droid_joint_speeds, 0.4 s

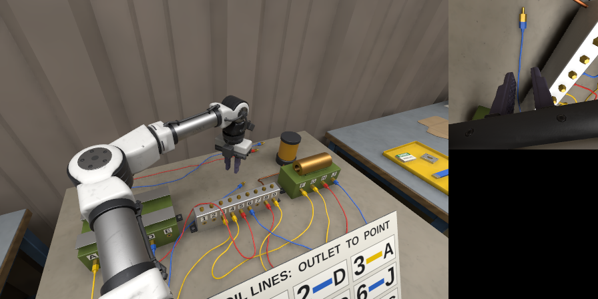R joints -18 99 90 90 -99 -91 -21, 729 -255 144, -1 1 -100, -79 -62 0, 23. Torso joints 674. Base. Camera 250 -32 629, 74 -30 -61, -37 -93 0

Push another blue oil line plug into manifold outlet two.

[0.35, -0.22, 0.18, -0.39, 0.20, 0.16, 0.49, 0.79, 0.000, 0.000, 0.000, 0.000]
